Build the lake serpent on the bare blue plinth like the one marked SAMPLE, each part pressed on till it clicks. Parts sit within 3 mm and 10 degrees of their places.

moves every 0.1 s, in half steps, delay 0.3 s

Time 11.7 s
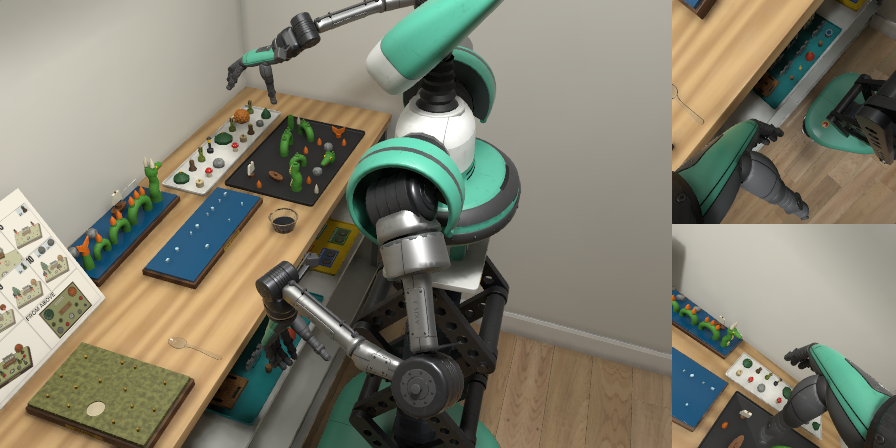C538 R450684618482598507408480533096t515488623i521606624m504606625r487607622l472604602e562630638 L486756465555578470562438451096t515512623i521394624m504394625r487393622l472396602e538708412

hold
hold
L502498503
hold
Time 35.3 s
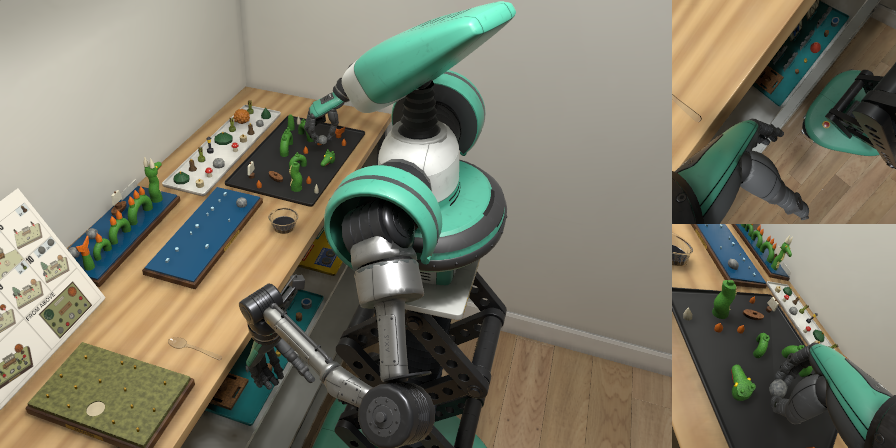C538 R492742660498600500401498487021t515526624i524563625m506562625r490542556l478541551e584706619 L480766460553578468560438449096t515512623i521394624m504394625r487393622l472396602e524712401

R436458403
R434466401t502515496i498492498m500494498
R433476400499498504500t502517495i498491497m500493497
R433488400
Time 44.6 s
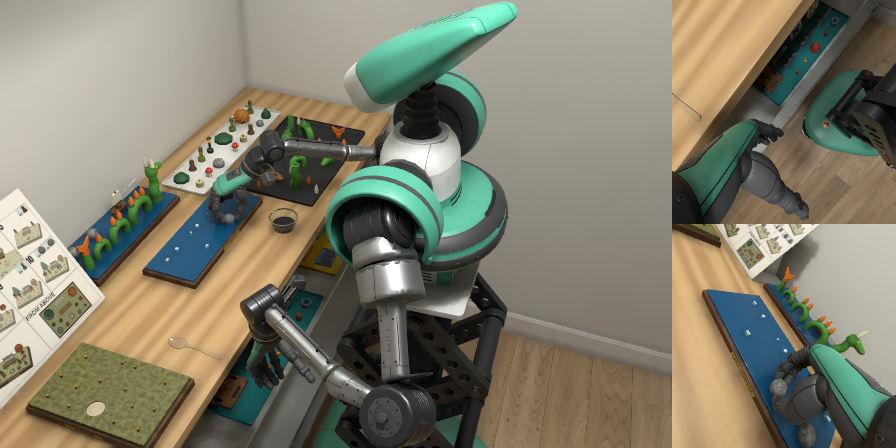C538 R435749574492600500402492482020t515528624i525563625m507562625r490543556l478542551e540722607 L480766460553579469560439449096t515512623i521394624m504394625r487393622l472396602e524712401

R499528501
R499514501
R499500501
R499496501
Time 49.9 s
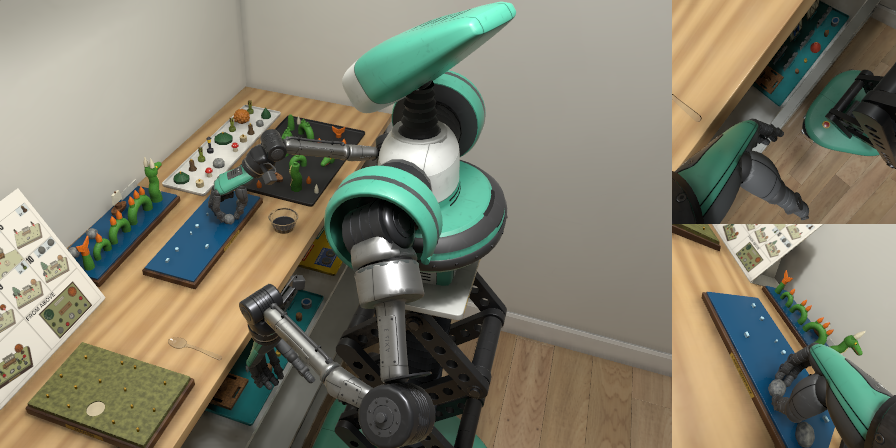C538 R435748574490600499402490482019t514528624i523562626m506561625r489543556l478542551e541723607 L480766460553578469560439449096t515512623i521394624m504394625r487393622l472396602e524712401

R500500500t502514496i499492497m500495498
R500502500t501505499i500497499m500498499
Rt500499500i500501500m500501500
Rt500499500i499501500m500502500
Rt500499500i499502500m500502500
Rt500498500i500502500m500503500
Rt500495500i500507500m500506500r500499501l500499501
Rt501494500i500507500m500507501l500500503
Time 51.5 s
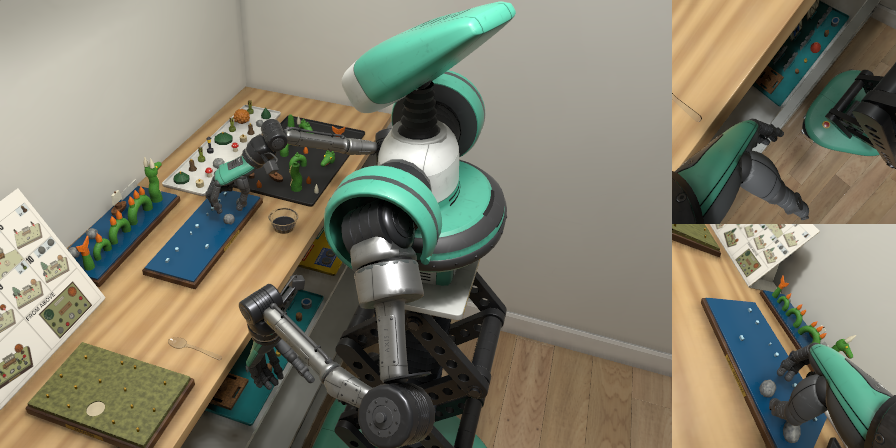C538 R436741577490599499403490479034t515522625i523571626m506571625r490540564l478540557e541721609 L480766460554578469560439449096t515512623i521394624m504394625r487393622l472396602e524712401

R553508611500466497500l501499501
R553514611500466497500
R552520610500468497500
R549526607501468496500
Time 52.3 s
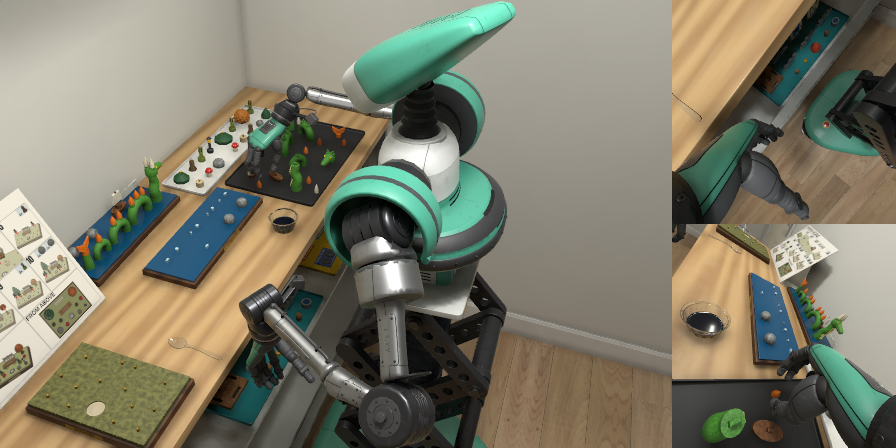C538 R457743620495600496421494439034t515522625i523571626m506571625r490540566l479539560e558706624 L480766460554578469560439449096t515512623i521394624m504394625r487393622l472396602e525712401

R504512510501496499500
R501504501501498499500
hold
hold
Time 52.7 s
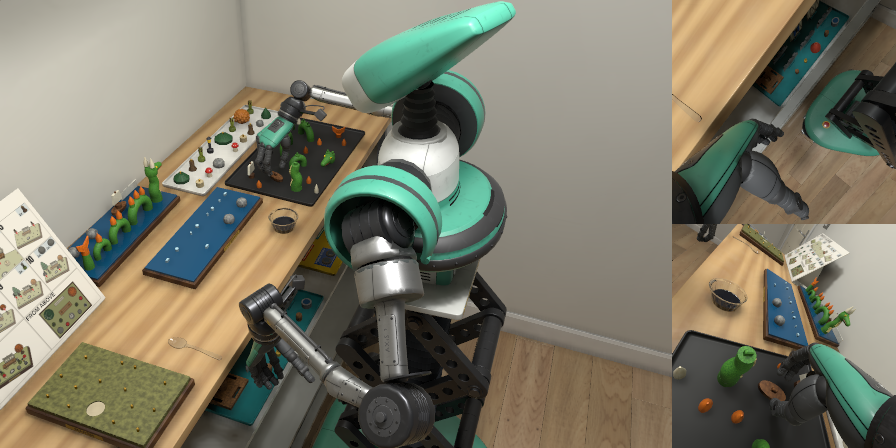C538 R461748629496600496427494432034t515522625i523571626m506571625r490540566l479539560e558706625 L480766460554578469560438449096t515512623i521394624m504394625r487393622l472396602e525712401

R499504499
R499510499
R499518499501502499500
R500522500
R500518500
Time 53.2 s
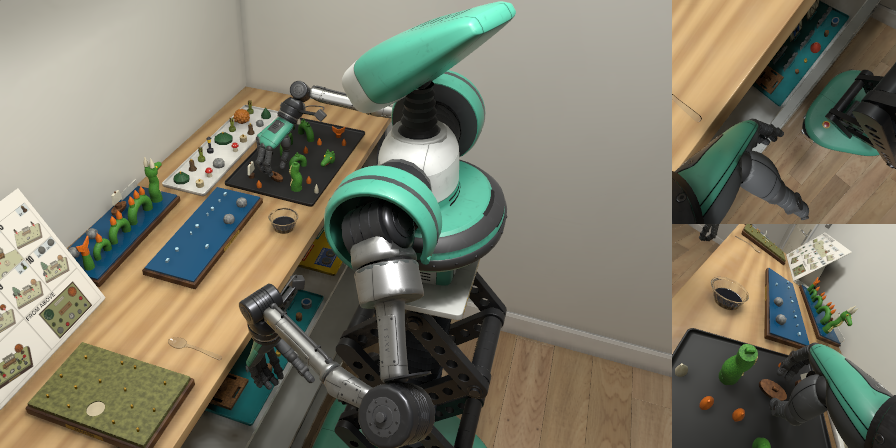C538 R461749629496600497428495431034t515522625i523571626m506571625r490540566l479539560e557706624 L480766460553578469560439449096t515512623i521394624m504394625r487393622l472396602e524712401

R501512499
hold
hold
hold
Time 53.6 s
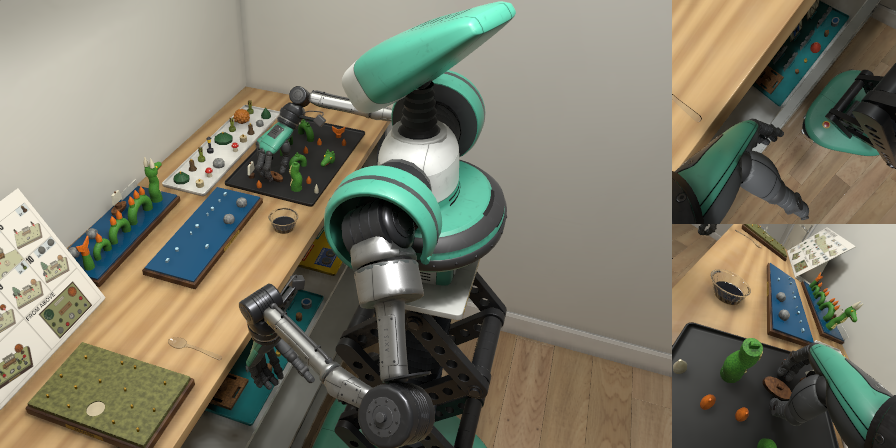C538 R461752629497600497427496432034t515522625i523571626m506571625r490540566l479539560e557707624 L480766460553578469560438449096t515512623i521394624m504394625r487393622l472396602e524712401

Rt500506500i500493499m501495500
hold
R500500500t500506500i500494500m500495500
Rt500505500i500496500m500495500
Rt500505500i500495500m500495500
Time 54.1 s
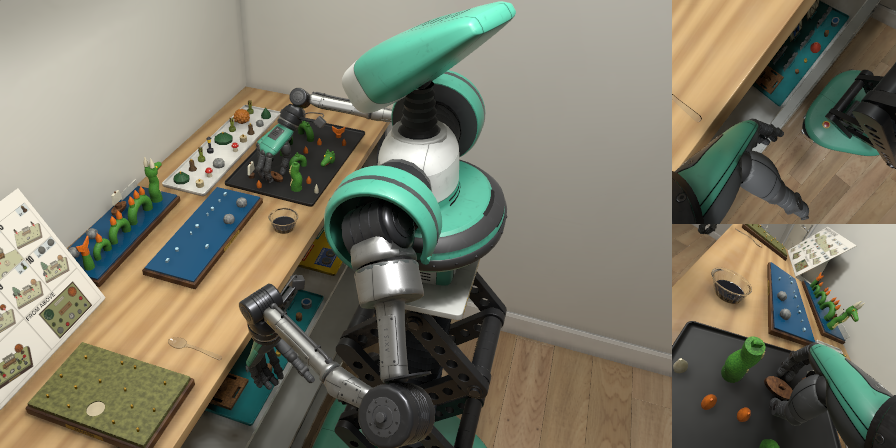C538 R461753629497600497427496432031t515524625i524570626m506570625r490540566l479539560e557707624 L480766460553578469560438449096t515512623i521394624m504394625r487393622l472396602e524712401

Rt500500499i500500499m500498500
Rt501508498i499496499m500497499l500500499
Rt502516495i499493498m499494497r500500497l501500497
R500498500t502522493i499490497m499492496
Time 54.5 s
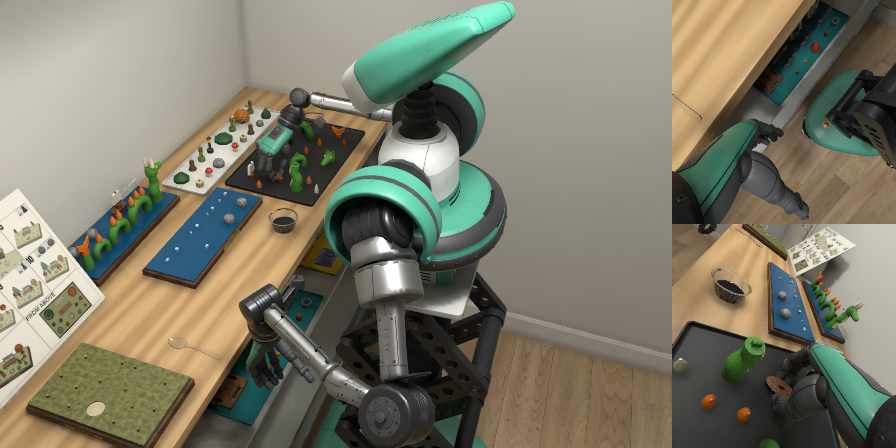C538 R461753629497600497427496432020t515529625i524564626m507564626r490540566l479539560e557707624 L480766460553578469560439449096t515512623i521394624m504394625r487393622l472396602e524712401

R500494500t502520493i499490497r500500497l501501497
R500490500i498489497m500491497r500500497l501501498
R500486500l500500498
R500482500m500490496r500500497l500500498
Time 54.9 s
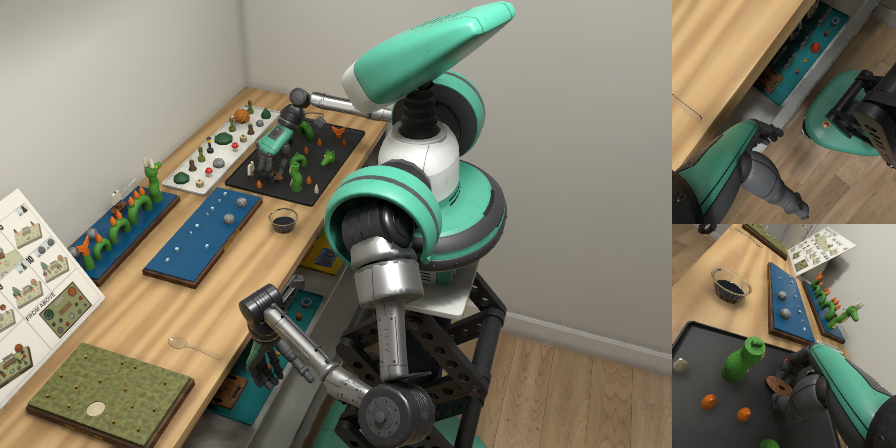C538 R461753629497600497427496432018t515530624i524563625m506563625r490540563l479539557e557707624 L480766460553578469560438449096t515512623i521394624m504394625r487393622l472396602e524712401

R500482500
R500486500r500501497l500501498
hold
hold
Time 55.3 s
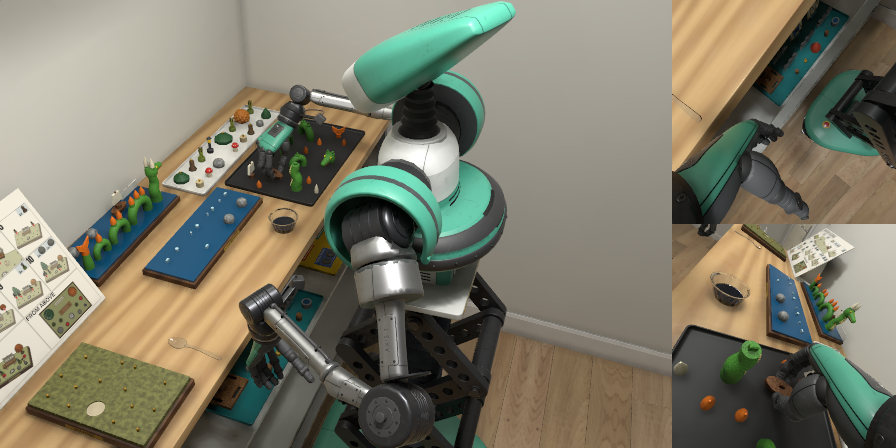C538 R461751629497600497427496432018t515531624i524563626m506564625r490540560l479540554e557706624 L480766460553578469560438449096t515512623i521394624m504394625r487393622l472396602e524712401

Rr500501498l500501499
hold
R496496493500502500500
R491490483500506500500r500502499l500501499
R484482462500514500500
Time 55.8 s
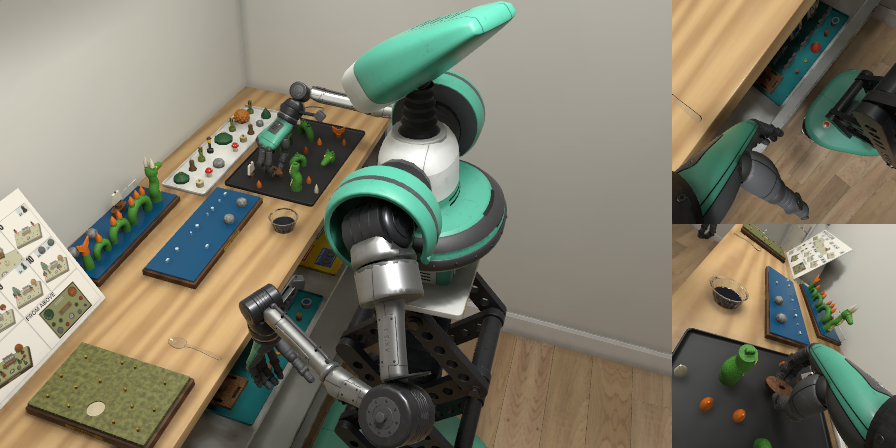C538 R461749629497600497427496432018t515531624i524563626m507564625r490541557l478541552e557706624 L480766460553578469560438449096t515512623i521394624m504394625r487393622l472396602e524712401

R474472441499524501500
R467466422497532500500
R461462408497538500500
R456466400499540501500
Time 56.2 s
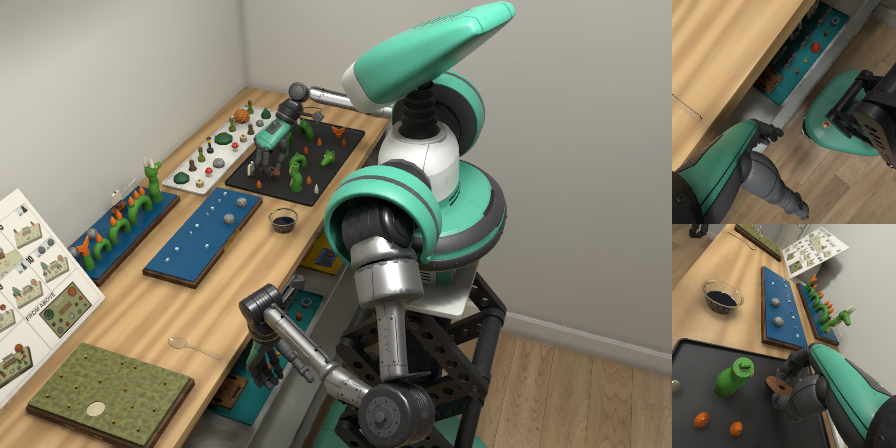C538 R459747625497600497424496436018t515531624i524563626m507563625r490543556l478542551e558706624 L480766460554578468560438449096t515512623i521394624m504394625r487393622l472396602e524712401

R456474397497542503500
R456482397497542503500
R454490396497542503500
R453496394497544503500
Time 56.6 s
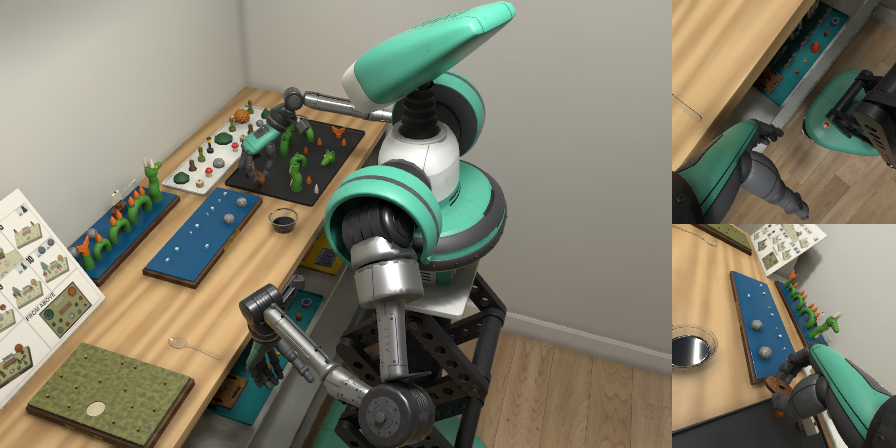C538 R451740606496600497409495458018t515531624i523563626m507563625r490543556l478542551e556708623 L480766460553578468560438449096t515512623i521394624m504394625r487393622l472396602e524712401

R454500396497544503500
R453502397497544503500
R454506396499544501500
R456510400499542501500
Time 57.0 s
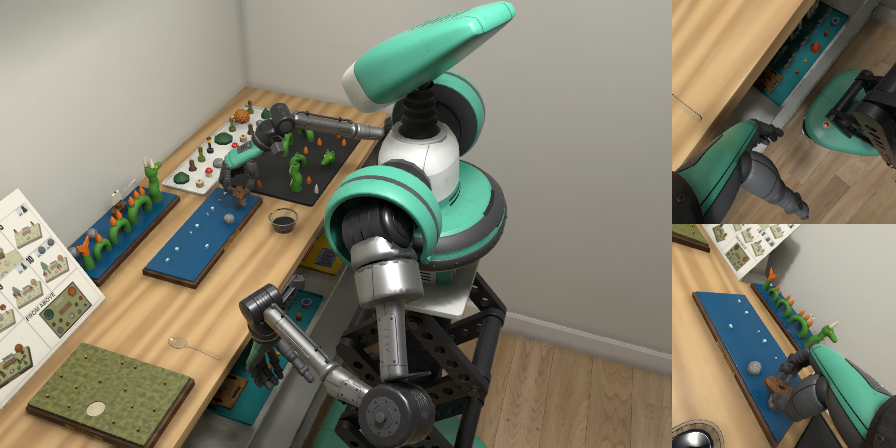C538 R442737586494600497401493485018t515531624i523563626m507564625r490543556l478542551e544716615 L480766460553578468560438449096t515512623i521394624m504394625r487393622l472396602e524712401

R458510408500538503500
R468508427501530501500
R480506449500520500500
R490504473500512500500t501519494i499489496
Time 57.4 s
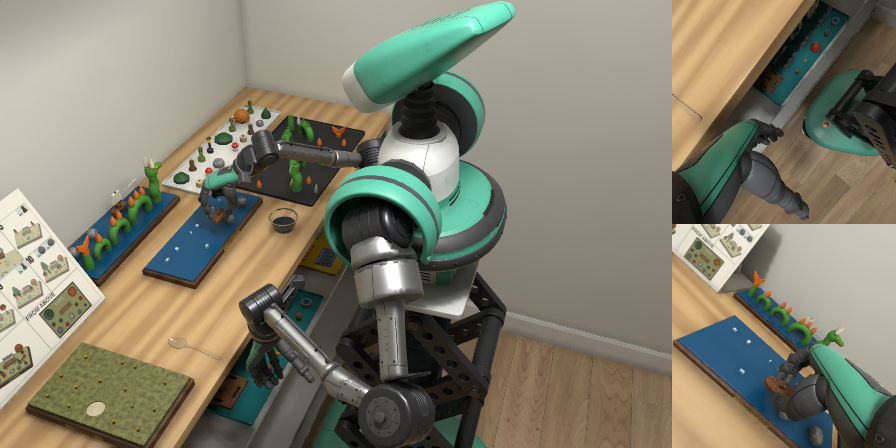C538 R430738560491600498403491522018t515531624i523563626m507564625r490543556l478542551e527724597 L480766460553578468560438449096t515512623i521394624m504394625r487393622l472396602e524712401

R496502490
hold
hold
R501506501501502499500
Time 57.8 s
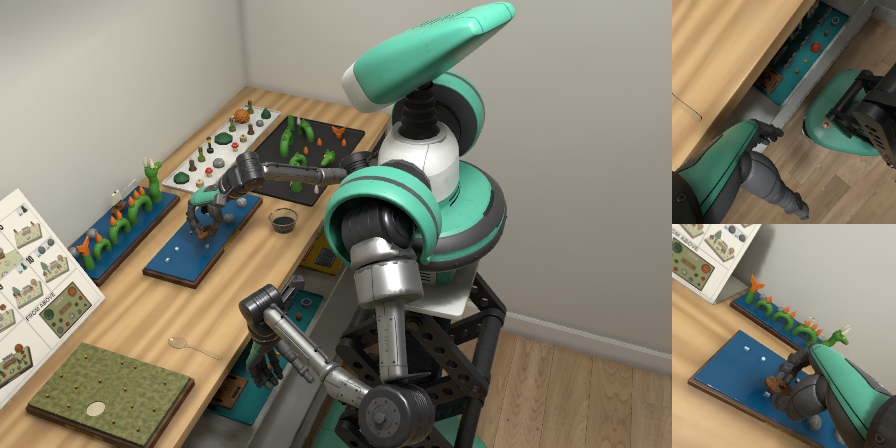C538 R425739549490599500408491537018t515531624i524563626m507564625r490543556l478542551e519725585 L480766460553578468560439449096t515512623i521394624m504394625r487393622l472396602e524712401

R500514500503504497500
R500522500503504497500
R500530500503504497500
R500528500
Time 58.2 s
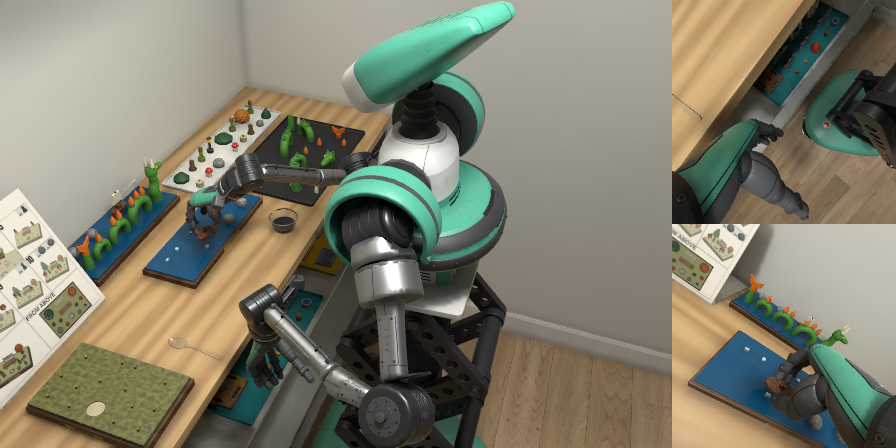C538 R425740548490600501408491539018t514530624i524562625m507564625r490543556l478542551e518725585 L480766460553578469560438449096t515512623i521394624m504394625r487393622l472396602e524712401

R500522500
R501518501t503519494
R500516500
R501518501
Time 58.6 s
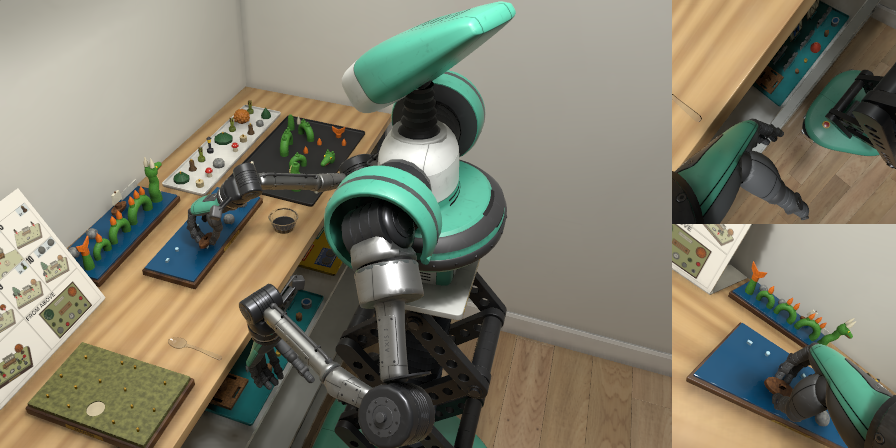C538 R425746548492600503409492541018t514530624i524562625m507564625r490543556l478542551e519726584 L480766460554578469560438449096t515512623i521394624m504394625r487393622l472396602e524712401

R500512500
R501512501
hold
hold
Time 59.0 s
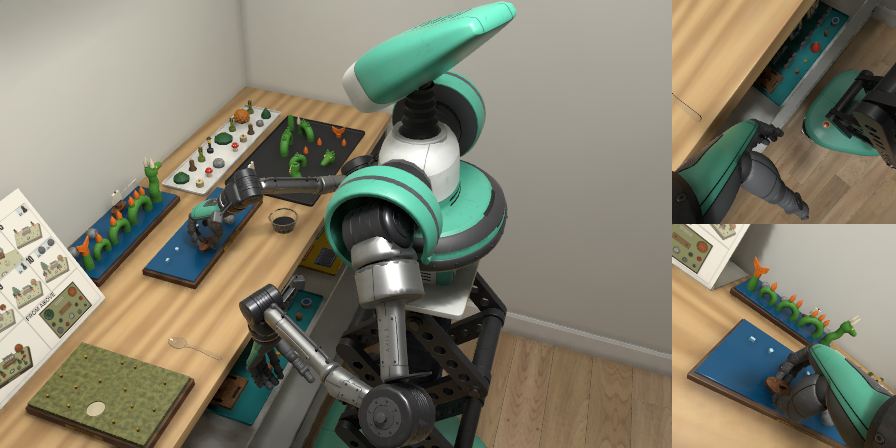C538 R425748548492600503409491541018t515530624i524562625m507563625r490543556l478542551e520726583 L480766460553578469560439449096t515512623i521394624m504394625r487393622l472396602e525712401

hold
R500506503
R500500503t504519494
R501496501
hold
R500496500
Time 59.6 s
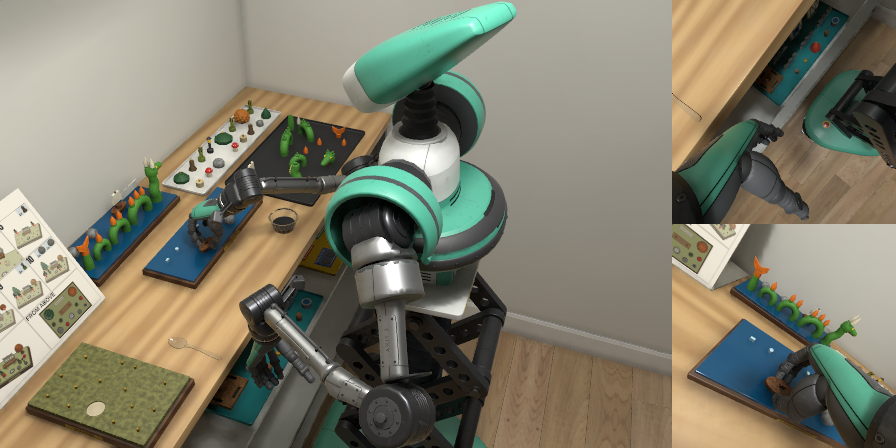C538 R425748548492600502409492541018t515530624i524562625m507563625r490543556l478542551e520726583 L480766460553578469560439449096t515512623i521394624m504394625r487393622l472396602e525712401

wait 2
R500498500t501510498i499495499m499495498
R501500501t500501500i500499500m500499500
R501502501t500499500i500501500m500501500
Rt500499500i500502500m500502500
Rt500498500i500502500m500502500
Rt500497500i500503500m500503500
hold
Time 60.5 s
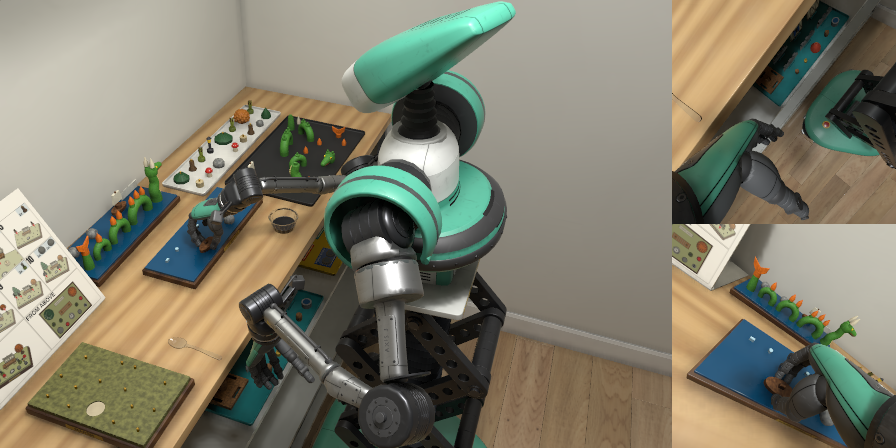C538 R425748548492600503409491541021t515528625i525564625m507565625r490543556l478542551e520726583 L480766460553578469560439449096t515512623i521394624m504394625r487393622l472396602e524712401

R500500500t500497500
R500492500t500497500
R500482500t500497500
R501464504500498500500t500499500i500501500r500499502l500499501
R504452510501492499500t500501500i499501500r500498506l501497503e489486517
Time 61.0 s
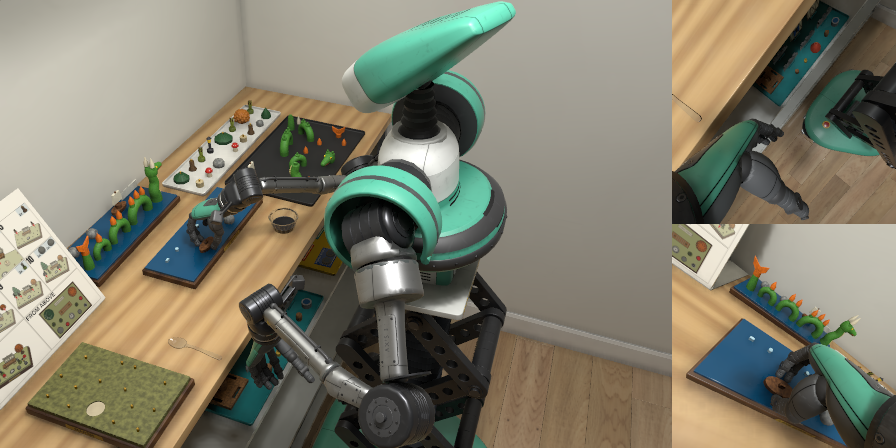C538 R425748548492600503409492541026t515527624i525567625m507568625r490543556l478542551e520726583 L480766460553578469560438449096t515512623i521394624m504394625r487393622l472396602e524712401

R513450524500482497500r500498504l501498506e496478544
R520458539501470496500t499500500i499502500m500501500r500497504l501499504e512480559
R529470556503460494500t500499500r500498504e530484569
R534482568504452493500t500499500i500501500m500501500l500500502
